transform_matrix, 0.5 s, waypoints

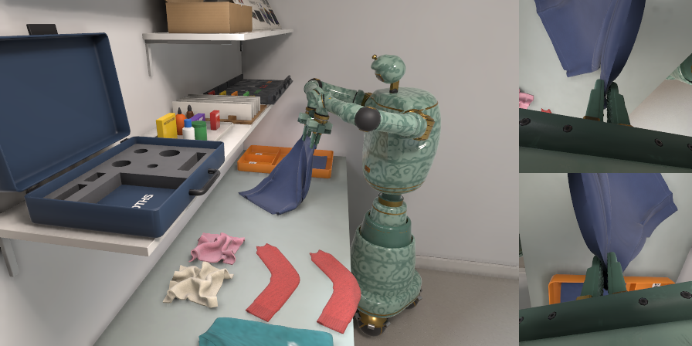R 463 -63 1083, 21 6 -98, 98 1 21, 8. L 461 66 1086, 19 -5 -98, -98 0 -19, 7. Base. Camera 931 1606 1606, -13 -92 -38, -99 14 0
right matrix: -0.025 0.978 0.207 0.463 0.998 0.014 0.058 -0.063 0.053 0.208 -0.977 1.083; gripper: 0.008
left matrix: -0.008 -0.981 0.194 0.461 -0.999 -0.002 -0.052 0.066 0.052 -0.194 -0.980 1.086; gripper: 0.007
base: 0.000 0.000 0.000

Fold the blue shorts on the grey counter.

right matrix: -0.029 0.979 0.202 0.464 0.998 0.018 0.057 -0.064 0.052 0.203 -0.978 1.084; gripper: 0.005
left matrix: -0.013 -0.981 0.193 0.462 -0.999 0.004 -0.048 0.066 0.046 -0.194 -0.980 1.087; gripper: 0.006
base: 0.000 0.000 0.001
